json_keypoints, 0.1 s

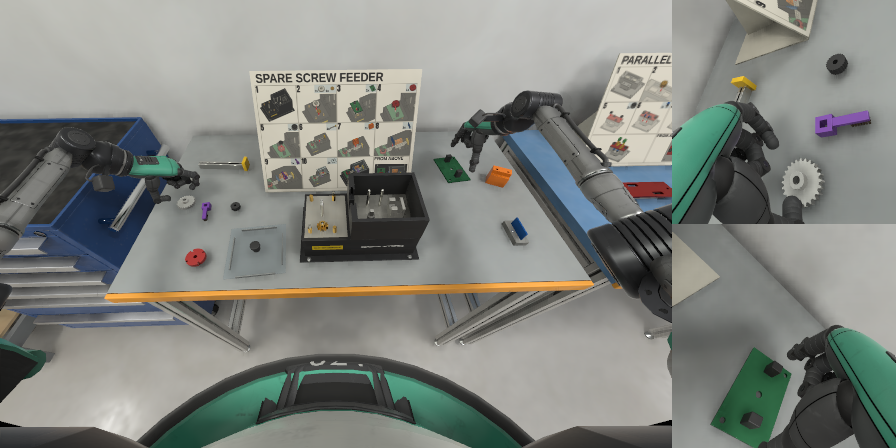R 659 -365 974, 0 -1 -100, 98 18 0, 68, tips 15 -9 124, 15 103 125, 6 43 74, -10 40 66, -22 39 59. L 539 415 935, 4 1 -100, -61 79 -2, 31, tips 16 -15 107, 16 -79 108, 6 -44 74, -10 -40 66, -22 -39 59. Base. Head 0 52. Camera 86 0 1415, 60 0 -80, 0 -100 0
{"right": {"points": [659.2, -363.7, 1094.0, 616.4, -373.0, 974.0, 702.6, -357.6, 974.0], "thumb": [15.1, -9.3, 123.8], "index": [15.5, 103.1, 124.6], "middle": [6.1, 43.4, 74.0], "ring": [-9.7, 40.2, 66.3], "little": [-21.6, 38.7, 59.2]}, "left": {"points": [534.7, 414.6, 1055.2, 523.4, 435.6, 934.9, 554.9, 395.2, 935.8], "thumb": [15.7, -15.0, 107.4], "index": [15.8, -78.7, 108.5], "middle": [6.3, -43.8, 74.0], "ring": [-9.9, -40.4, 66.3], "little": [-21.6, -39.4, 59.3]}, "base": [0.0, 0.0, 0.000], "head": [-0.001, 0.907]}

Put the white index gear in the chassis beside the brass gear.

{"right": {"points": [659.1, -363.9, 1093.9, 616.4, -373.3, 973.8, 702.7, -357.9, 974.0], "thumb": [15.2, -9.4, 123.8], "index": [15.5, 103.2, 124.8], "middle": [6.1, 43.4, 73.8], "ring": [-9.7, 40.3, 66.4], "little": [-21.4, 38.7, 59.2]}, "left": {"points": [540.4, 418.6, 1047.0, 525.6, 439.2, 927.0, 557.5, 399.1, 927.1], "thumb": [15.4, -14.8, 107.8], "index": [15.5, -78.9, 108.5], "middle": [6.3, -43.2, 73.5], "ring": [-9.9, -40.4, 66.4], "little": [-21.4, -39.5, 59.3]}}
